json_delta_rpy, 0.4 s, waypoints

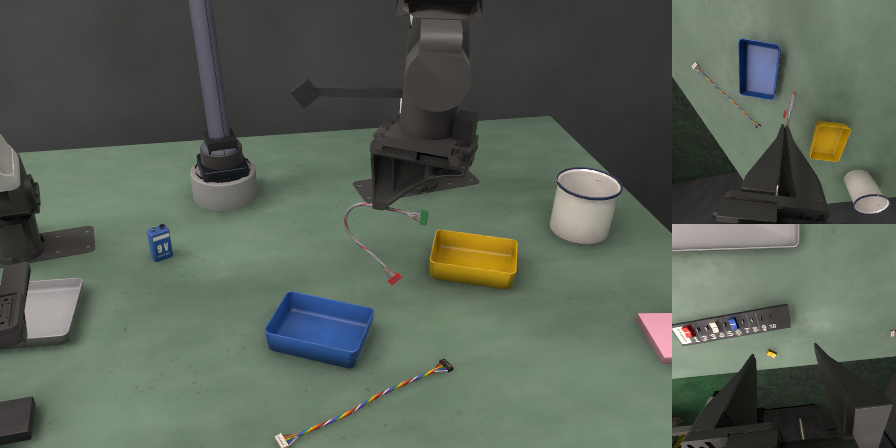R 400 -296 977, 2 6 -100, 3 100 6, 75. L 335 119 1010, 5 -6 -100, -77 64 -8, 2. Camera 951 -144 1408, -79 27 -54, 32 95 0

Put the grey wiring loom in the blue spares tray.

{"right": {"position": {"x": 0.0, "y": 0.1, "z": 0.0}}, "left": {"position": {"x": 31.7, "y": -85.9, "z": -9.9}, "rotation": {"roll": -1.3, "pitch": -1.0, "yaw": -0.5}, "grip": 0.00}}
